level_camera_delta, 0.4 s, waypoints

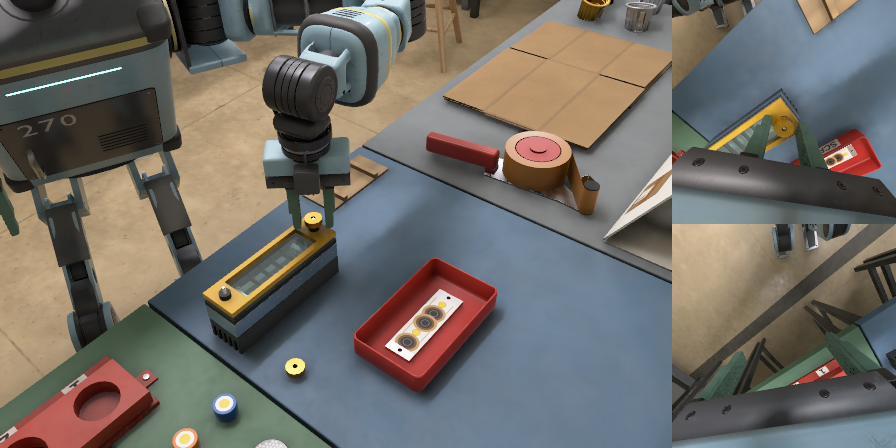R -515 557 633, 0 100 0, 91 0 40, 110. L -65 612 710, 0 100 0, 100 0 0, 34. Base. Camera 715, -4 66 75, 100 5 0

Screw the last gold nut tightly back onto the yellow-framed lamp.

L500491500500500500500
